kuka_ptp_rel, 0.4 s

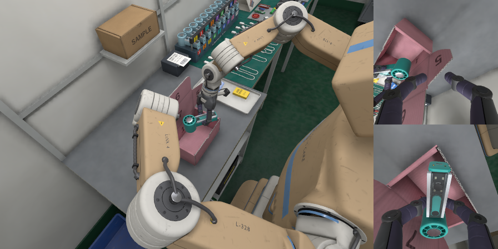R joints 114 0 -114 76 -60 23 27, 467 -37 939, 12 16 -98, -81 59 0, 21, tips 0 -19 146, 0 19 146. L joints 123 23 -113 85 -58 21 26, 521 145 1032, 29 -29 -91, 69 72 -1, 30, tips 0 23 146, 0 -23 147. Torso joints 462. Base. Camera 179 406 1644, 37 -45 -81, -82 -56 -7

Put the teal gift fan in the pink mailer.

R: PTP_REL {A1 -6.64, A2 -7.07, A3 -4.04, A4 -10.63, A5 3.39, A6 -0.06, A7 -4.45}
R: GRIP(6.3)
L: PTP_REL {A1 0.01, A2 -0.05, A3 0.01, A4 -0.01, A5 -0.01, A6 0.00, A7 0.03}
L: GRIP(30.1)
